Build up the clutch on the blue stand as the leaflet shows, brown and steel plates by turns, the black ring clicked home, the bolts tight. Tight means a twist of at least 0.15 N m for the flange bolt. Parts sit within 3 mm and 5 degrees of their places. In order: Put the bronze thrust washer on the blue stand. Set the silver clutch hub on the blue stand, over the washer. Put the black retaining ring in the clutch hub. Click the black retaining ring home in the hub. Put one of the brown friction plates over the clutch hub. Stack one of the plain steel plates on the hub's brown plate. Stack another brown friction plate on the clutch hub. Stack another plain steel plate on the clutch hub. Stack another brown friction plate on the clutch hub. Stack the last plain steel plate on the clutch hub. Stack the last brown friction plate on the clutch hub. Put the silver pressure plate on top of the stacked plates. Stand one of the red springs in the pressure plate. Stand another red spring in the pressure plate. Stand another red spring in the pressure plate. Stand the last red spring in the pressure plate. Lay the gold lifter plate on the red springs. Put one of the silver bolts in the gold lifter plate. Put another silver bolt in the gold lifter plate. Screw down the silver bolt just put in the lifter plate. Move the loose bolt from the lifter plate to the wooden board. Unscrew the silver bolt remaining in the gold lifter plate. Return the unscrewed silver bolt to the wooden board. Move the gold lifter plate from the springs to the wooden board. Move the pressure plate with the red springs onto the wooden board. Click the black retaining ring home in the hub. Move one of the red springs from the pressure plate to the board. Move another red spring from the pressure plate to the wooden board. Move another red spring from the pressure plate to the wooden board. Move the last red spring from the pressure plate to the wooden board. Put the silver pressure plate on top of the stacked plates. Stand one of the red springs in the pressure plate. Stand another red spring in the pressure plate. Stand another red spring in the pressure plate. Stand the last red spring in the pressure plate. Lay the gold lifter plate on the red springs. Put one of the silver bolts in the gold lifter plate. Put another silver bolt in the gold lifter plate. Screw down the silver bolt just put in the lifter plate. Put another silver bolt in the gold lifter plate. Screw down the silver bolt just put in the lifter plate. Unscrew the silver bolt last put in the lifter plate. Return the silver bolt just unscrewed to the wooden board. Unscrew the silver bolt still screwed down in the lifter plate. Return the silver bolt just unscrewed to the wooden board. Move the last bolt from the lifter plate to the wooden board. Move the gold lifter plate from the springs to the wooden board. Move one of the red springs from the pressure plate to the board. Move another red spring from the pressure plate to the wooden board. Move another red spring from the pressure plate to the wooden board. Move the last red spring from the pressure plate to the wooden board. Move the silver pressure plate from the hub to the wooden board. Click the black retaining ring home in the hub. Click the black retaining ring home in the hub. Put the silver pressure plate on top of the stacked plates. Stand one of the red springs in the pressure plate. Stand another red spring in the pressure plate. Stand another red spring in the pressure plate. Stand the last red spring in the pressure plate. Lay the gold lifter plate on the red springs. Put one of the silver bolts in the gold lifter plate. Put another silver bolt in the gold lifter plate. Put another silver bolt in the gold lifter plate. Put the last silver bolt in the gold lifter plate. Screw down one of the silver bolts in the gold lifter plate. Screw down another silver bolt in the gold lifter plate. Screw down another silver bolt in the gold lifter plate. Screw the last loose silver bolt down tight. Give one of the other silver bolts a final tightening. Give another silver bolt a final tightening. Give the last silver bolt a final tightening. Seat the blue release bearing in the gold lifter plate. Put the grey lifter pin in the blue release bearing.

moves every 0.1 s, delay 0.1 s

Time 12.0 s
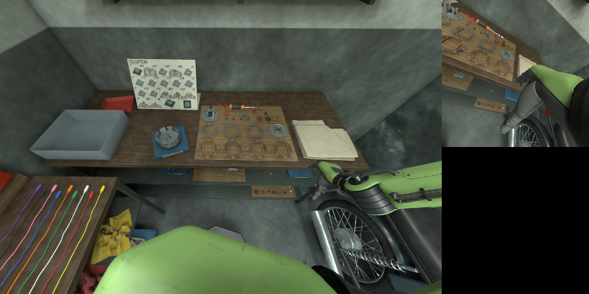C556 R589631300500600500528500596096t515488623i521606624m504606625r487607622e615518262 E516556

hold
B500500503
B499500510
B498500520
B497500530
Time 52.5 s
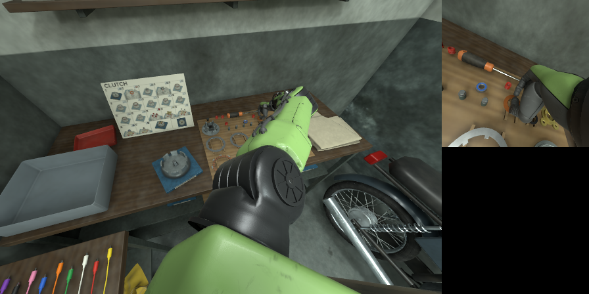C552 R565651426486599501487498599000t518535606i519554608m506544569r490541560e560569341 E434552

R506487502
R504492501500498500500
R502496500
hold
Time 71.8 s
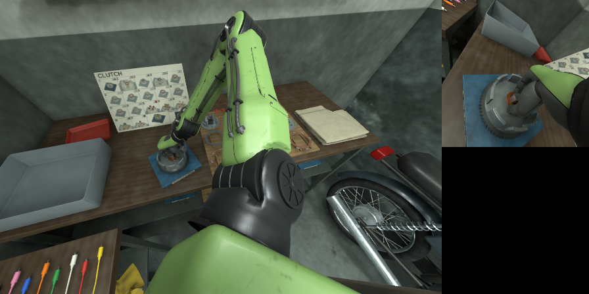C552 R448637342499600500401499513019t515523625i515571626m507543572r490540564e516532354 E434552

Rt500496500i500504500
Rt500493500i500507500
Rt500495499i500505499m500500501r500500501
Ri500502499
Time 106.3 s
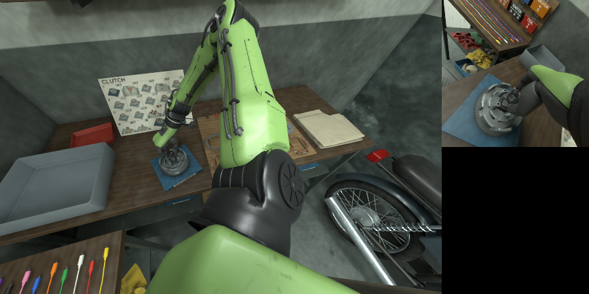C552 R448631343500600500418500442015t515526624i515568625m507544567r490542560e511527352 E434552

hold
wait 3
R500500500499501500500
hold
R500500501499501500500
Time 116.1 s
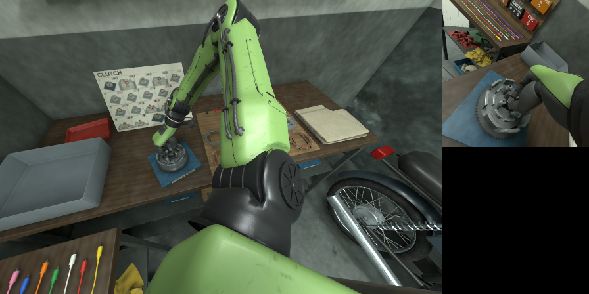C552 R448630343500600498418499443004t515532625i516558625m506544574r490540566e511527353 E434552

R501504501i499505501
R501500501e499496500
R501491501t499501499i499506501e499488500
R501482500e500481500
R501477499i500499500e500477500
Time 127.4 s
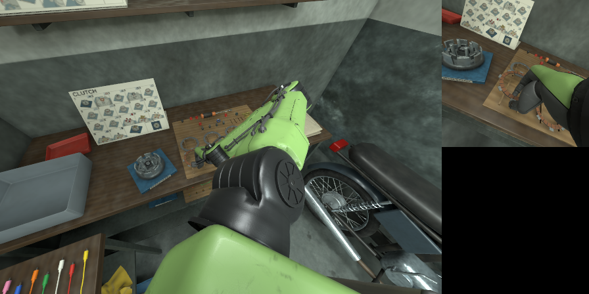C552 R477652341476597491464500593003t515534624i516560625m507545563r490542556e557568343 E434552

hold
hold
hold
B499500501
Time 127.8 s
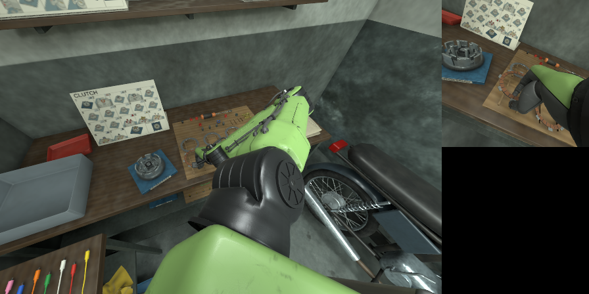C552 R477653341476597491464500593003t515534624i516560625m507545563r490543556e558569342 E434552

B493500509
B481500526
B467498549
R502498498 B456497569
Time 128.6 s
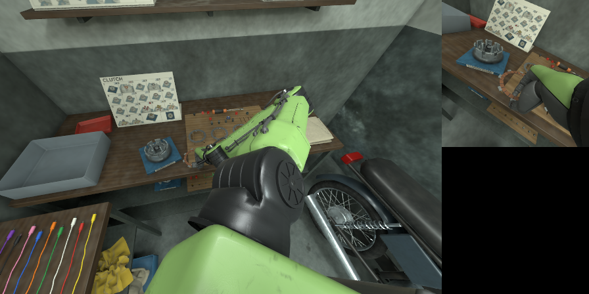C552 R476652341476597491463500593003t515534624i516560625m507545563r490543556e557569344 E434552

B488497523
R499501501 B501498517
B509498525
B514498541
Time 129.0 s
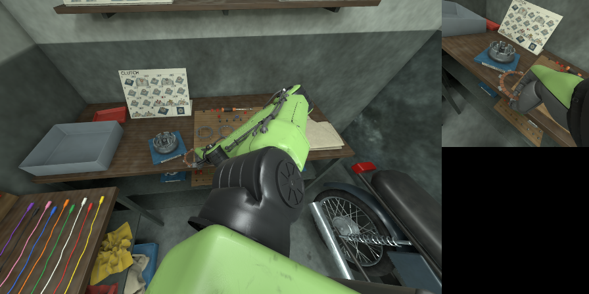C552 R476652341476597491463500593003t515534624i516560625m507545563r490543556e557569344 E434552

R498500500 B517498553
B519499560
B518499559
B515498549
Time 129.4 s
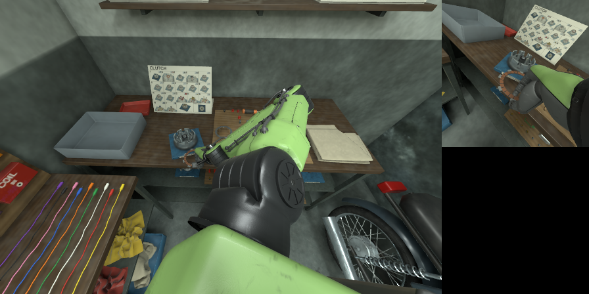C552 R476653340476597490463500593003t515534624i516560625m507545563r490543556e558569343 E434552

B510498534
B505498516
R503499499
R502499500500501501500
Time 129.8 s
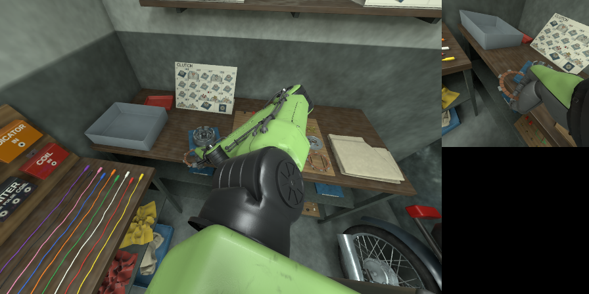C552 R477653340477597490463500593003t515534624i516560625m507545563r490543556e558569343 E434552

hold
R499500500500500500500
hold
hold
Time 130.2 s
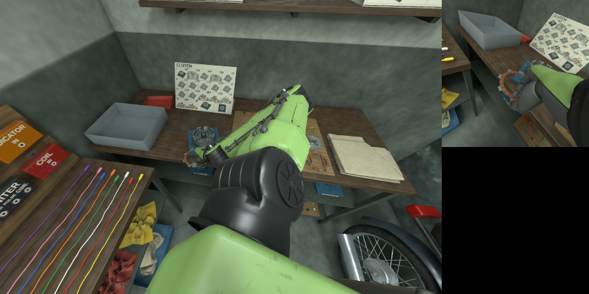C552 R477653341476597490464500593003t515534624i516560625m507545563r490543556e558569343 E434552

B500500500
R500494500e500495500
R500486500e500486500
R500480500e500479500
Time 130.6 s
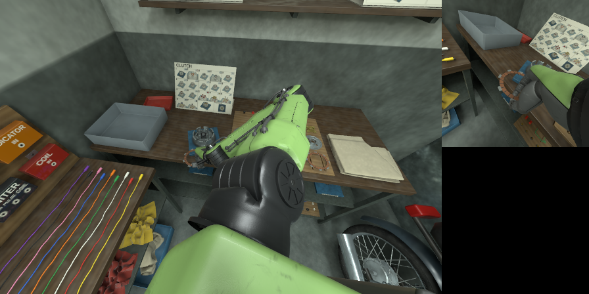C552 R476653341476597490464500593003t515534624i516560625m507545563r490543556e557569343 E434552

R500478499e499477501
R500479500e501481499
R500486500e502488498
R500494500e502496498
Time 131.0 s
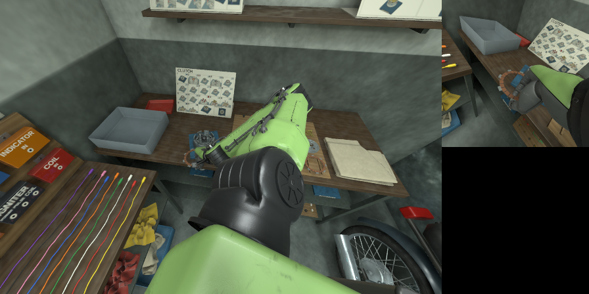C552 R477652341476597490463500593003t515534624i516560625m507545563r490543556e557568344 E434552

R500499500
hold
Rt502512496r500501500
hold
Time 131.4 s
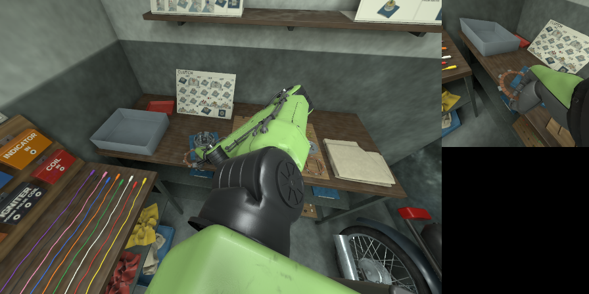C552 R477653341476597490464500593003t515534624i516560625m507545563r490543556e558569343 E434552

R499500503
R498500514501502500500
R496501527502503500500
R494501540503504501500
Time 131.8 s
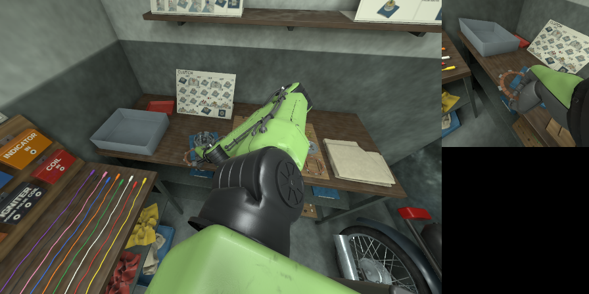C552 R476653343476597491464500593003t516534624i516560625m507545563r490543556e556567345 E434552

R493500549504506501500
R495498553505507501500
R499499552505507501500
R506503547503507500500
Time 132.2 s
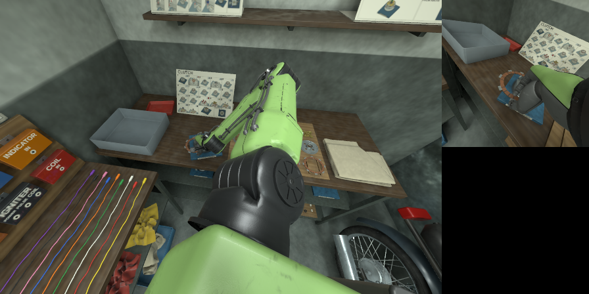C552 R474653363474597498472494596003t516534624i516560625m507545563r490543556e544556351 E434552

R513508539501507500500
R515511526498505500500
R514512514496502500500
R510509506497501499500
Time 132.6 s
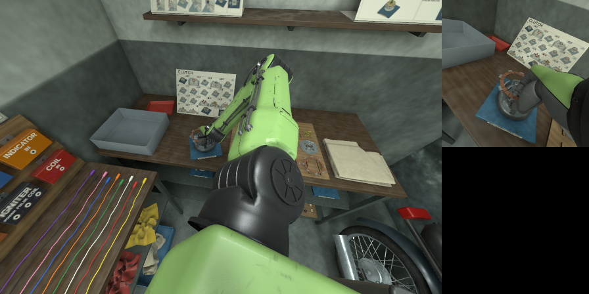C552 R478656380474596501481494598003t516534624i516560625m507545563r490543556e539553353 E434552

R506506503498501499500
hold
hold
hold
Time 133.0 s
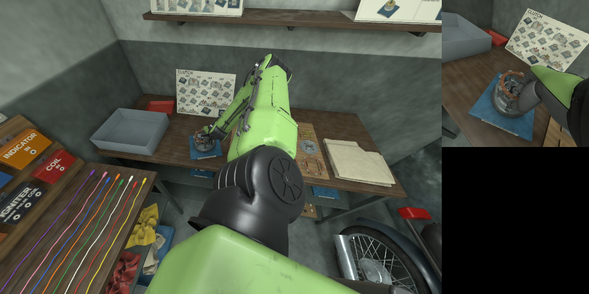C552 R481659382474597497482498598003t516534624i516560625m507545563r490543556e538553353 E434552

hold
hold
hold
hold
R501499499
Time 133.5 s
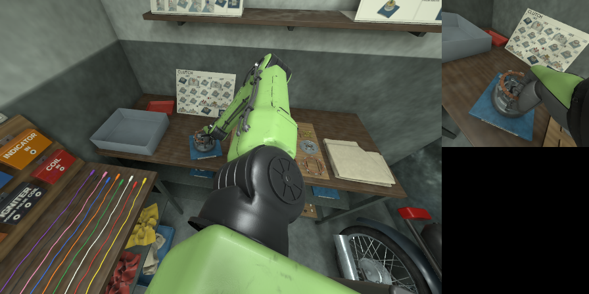C552 R481659382475597498482498598003t516534624i516560625m507545563r490543556e538552353 E434552

R501499498502499500500
R501498498
hold
hold
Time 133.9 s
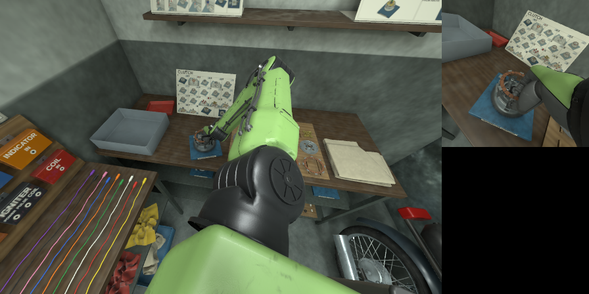C552 R481659382475597499481496598003t516534624i516560625m507545563r490543556e541554352 E434552

hold
hold
hold
hold
hold
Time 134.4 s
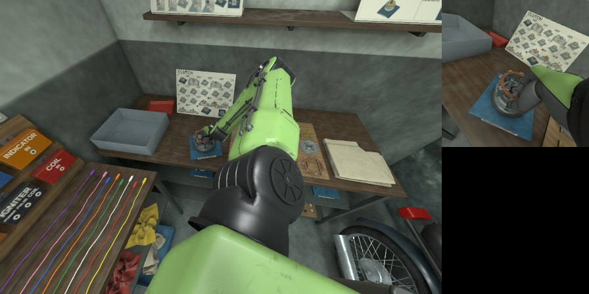C552 R481659382475597499481496598003t516534624i516560625m507545563r490543556e541554352 E434552

hold
R500500500t501511497i502486495
R500501500
R500502500e502505499
R499503499e503506499
R499503499e501505500
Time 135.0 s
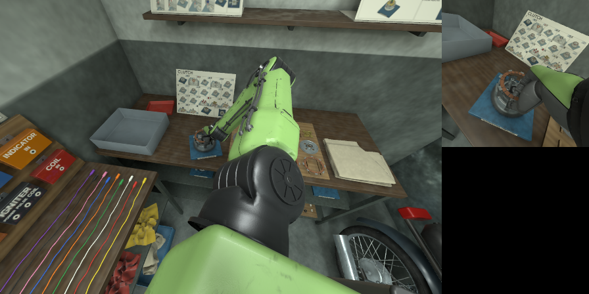C552 R482659382475597499481496598004t516534624i516560625m507545563r490543556e542554352 E434552

R500503500e500504500
R500504500e501505500
R500504500e501506500
R499504500e500506500
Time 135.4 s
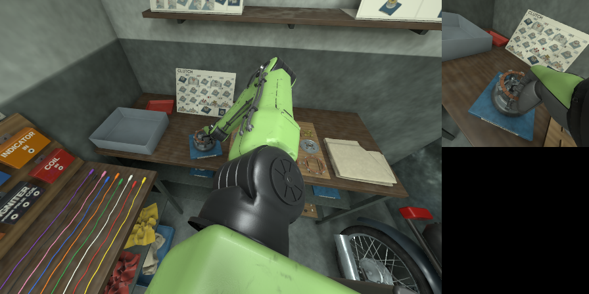C552 R482659382474597499481496598004t516534624i516560625m507545563r490543556e542554352 E434552

R500504500e500506500
R500505500e500506500
R500505499e501506500
R499505499e500506500
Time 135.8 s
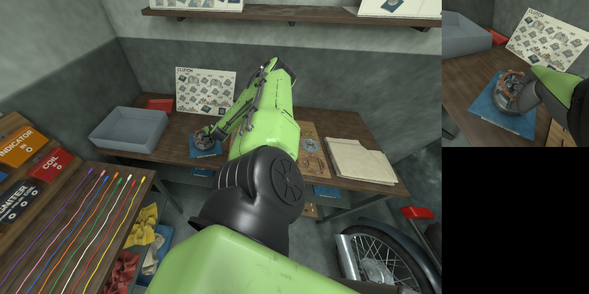C552 R482659382474597499481496598004t516534624i516560625m507545563r490543556e542554352 E434552

R499504500e500506500
R500504500e500505500
R500504500e501505500
R500504500e501506500
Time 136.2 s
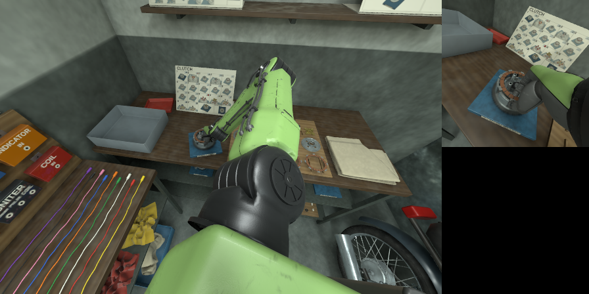C552 R481659382474597499481496598004t516534624i516560625m507545563r490543556e542554352 E434552

R500504500e501505500
R500503500t500512496i502487495e500505500
R500503500e500504500
R500502499e500504500
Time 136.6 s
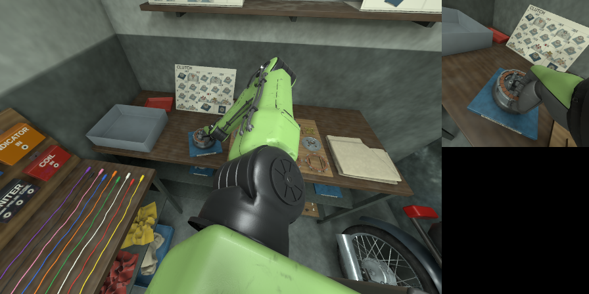C552 R482659382474597499481496598004t516534624i516560625m507545563r490543556e542554352 E434552

R500502499e501503500
Re501503500
R500501500
hold
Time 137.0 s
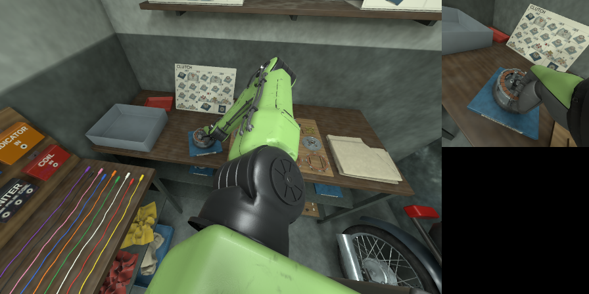C552 R482659382474597499481496598004t516534624i516560625m507545563r490543556e542554352 E434552

hold
hold
Rt500506498i501494498
Rt500499500i500499500
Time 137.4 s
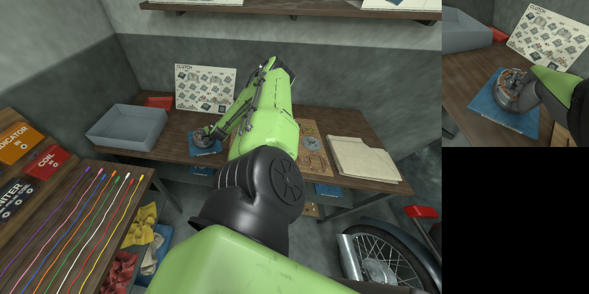C552 R482659382475597499481496598004t516534624i516560625m507545563r490543556e541554352 E434552

Rt500499500i500501500
Rt500497500i500503500
Rt500497500i500504500
Rt500496500i500504500
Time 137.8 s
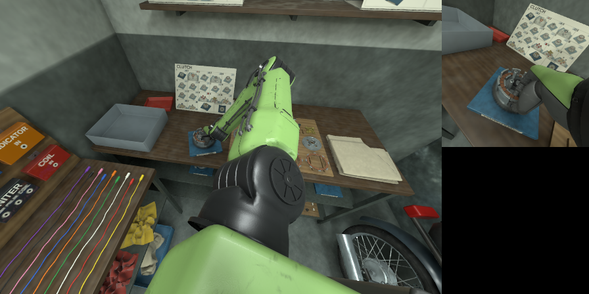C552 R482659382475597499481496598007t515531624i516562625m507545563r490543556e541554352 E434552

hold
Ri499503500
Ri499501500
hold
Ri500499500
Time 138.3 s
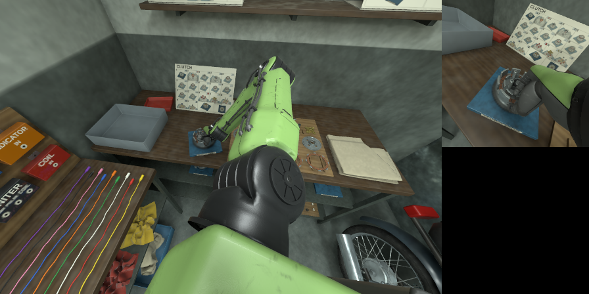C552 R482659382475597499481496598013t515528624i515566625m507545563r490543556e541554352 E434552

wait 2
R500498500
R500491499e504495499
R500482499m500500502r500499502e503485499
R500476500t500499500i500501500m500501504r500499505e502479499
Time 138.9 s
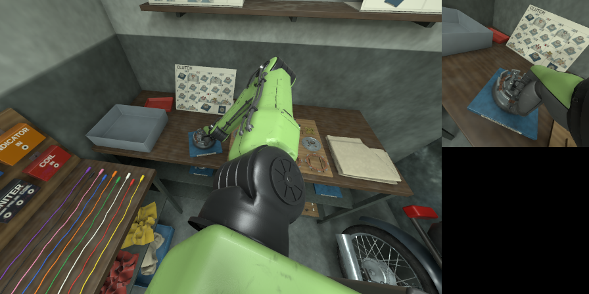C552 R482659381474597499481496598012t515528624i515565625m507545563r490543556e542555352 E434552

R500474500m500499507r500499505e502478499
R500477500i500501500m500499504r500499505e501478500
R500483500500500500500m499499506r500499505e500483500
Rm500499504r500498504
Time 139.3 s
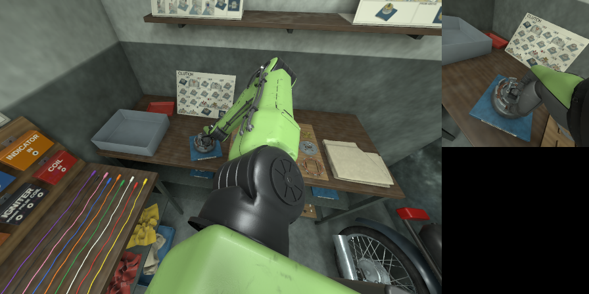C552 R481659382474597499481496598014t515527624i515567625m507544569r490542562e542555352 E434552

Rm500499504r500499503
Rm500500502
hold
Rm500501501
B501500499
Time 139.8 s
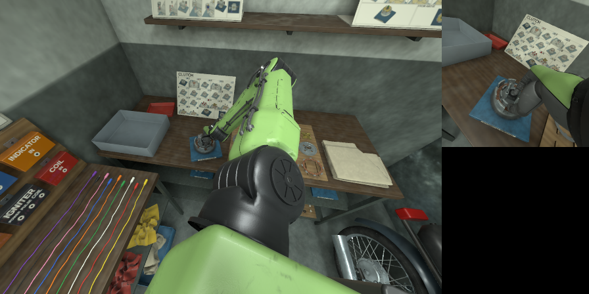C552 R481659382474597499481496598013t515527624i515567625m506543573r490541566e542554352 E434552

B509500490
B523499475
R499501501 B538499458
B549498448
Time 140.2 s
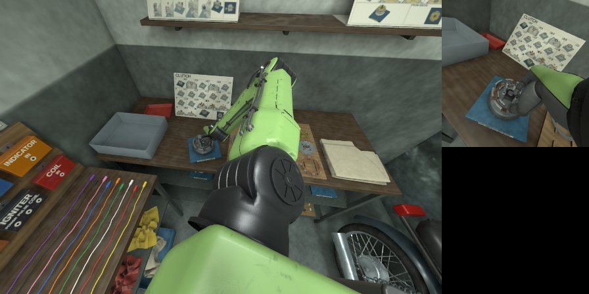C552 R481658382474597500481495598013t515527624i515567625m507544574r490541566e540555353 E434552

B554497442
R500501501 B552497444
B544498453
B531499467
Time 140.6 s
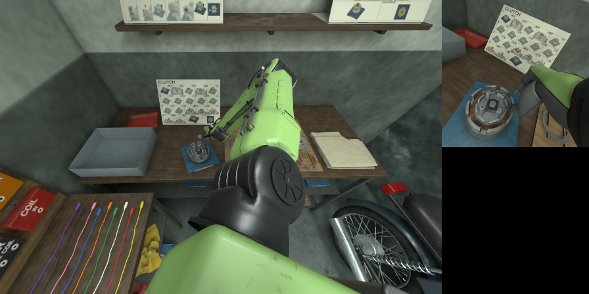C552 R482659382475597499481496598013t515527624i515567625m507544574r490541566e544555351 E434552

R502498498 B515500484
R500497497
hold
R501499499
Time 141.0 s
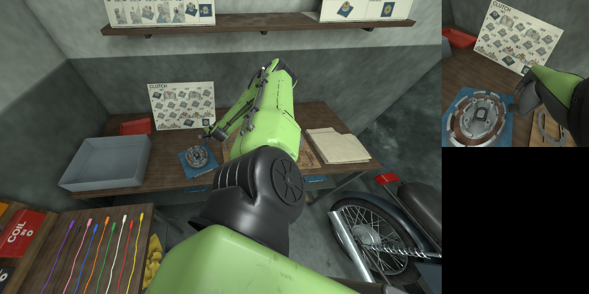C552 R482659381474597499481496598013t515527624i515567625m507544574r490541566e543555351 E434552

hold
hold
hold
hold
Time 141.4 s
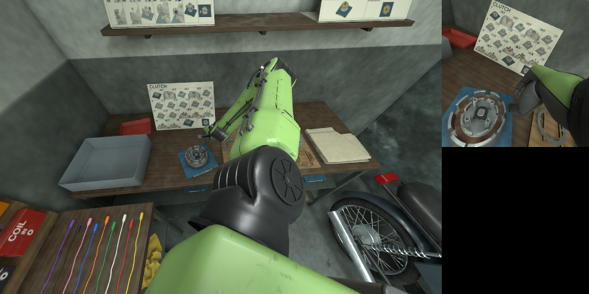C552 R481659382474597499481496598013t515527624i515567625m507544574r490541566e542554352 E434552

hold
hold
hold
Rt500497501i500504501
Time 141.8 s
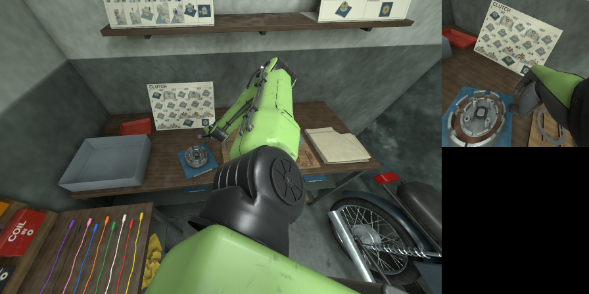C552 R481658382474597499481496598013t515527624i515567625m507544574r490541566e542554352 E434552

Rt499487502i499516502
Rt499473502i499529501
Rt500468499i500531498
Rt501473496i501523496
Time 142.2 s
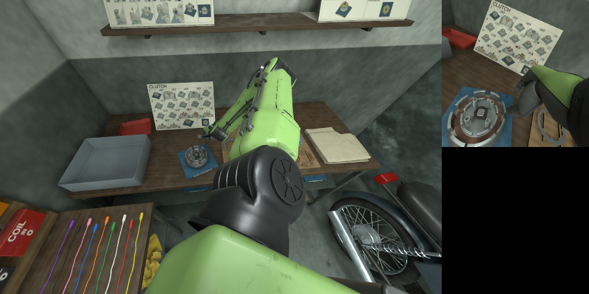C552 R481658382474597499481496598034t514514626i514583628m507544574r490541566e542554352 E434552

Rt501485497i501511497
hold
hold
hold
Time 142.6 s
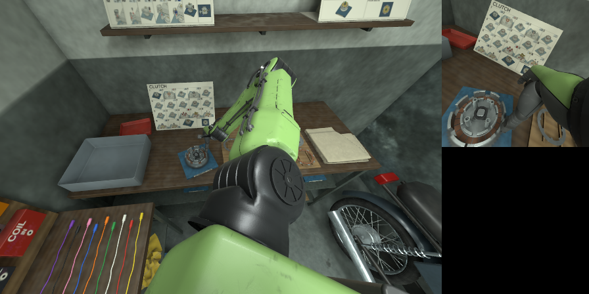C552 R481659382474597499481496598072t515488623i515606624m507544574r490541566e542554352 E434552

R511506502500501499500t500510502i500495502
R523513504499502497500t500516501i500489502
R534519506498503496500t500516498i500489502
R542522507498504495500t500512493i500488497
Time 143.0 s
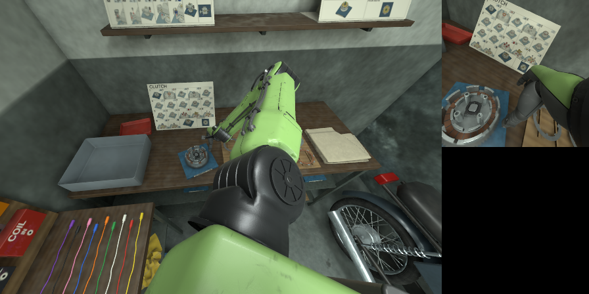C552 R488662383477597499483497598056t515500624i515597626m507544574r490541566e545557351 E434552

R547523507498504494500t500511486i500490492
R548522506499504494500t500510485i500489486
R546520504499503494500t501512489i501489485
R542518502499502495500t501512495i501489490
